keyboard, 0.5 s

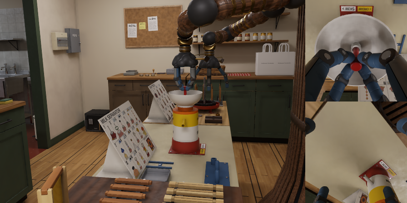R 338 255 1783, 0 100 0, -20 0 -98, 190, tips 0 -105 179, 104 0 179, 0 105 179, -105 0 179. L 163 221 1509, 0 100 0, 55 0 -83, 16, tips 0 17 178, 17 0 179, 0 -18 178, -18 0 179. Base. Camera 1337, -1 19 98, 100 3 0

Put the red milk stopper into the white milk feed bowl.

R> x1 L> z17 thumb 0 22 7 index 28 0 10 middle 0 -27 11 ring -28 -1 10
